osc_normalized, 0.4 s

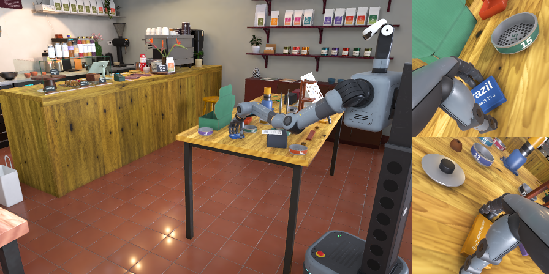R 557 -560 15, 1 -1 -100, 100 5 1, 96, tips 17 -13 122, 29 106 123, 6 107 124, -18 107 121. L 751 152 18, 1 0 -100, -91 41 0, 72, tips 17 -3 124, 28 -91 125, 6 -91 125, -17 -91 121. Base. Camera -447 1541 615, 69 -64 -32, -68 -73 0

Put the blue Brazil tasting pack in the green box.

[0.002, 0.001, 0.015, 0.000, 0.000, 0.000, -0.96, 0.000, 0.025, 0.006, -0.001, -0.030, 0.008, 0.000, -0.037, -0.003, 0.001, -0.037, 0.000, 0.001, -0.004, -0.017, 0.000, 0.000, 0.000, -0.28, 0.000, -0.036, 0.000, -0.001, 0.025, 0.000, 0.000, 0.030, 0.000, 0.001, 0.035, 0.000, 0.000, 0.000, 0.000]
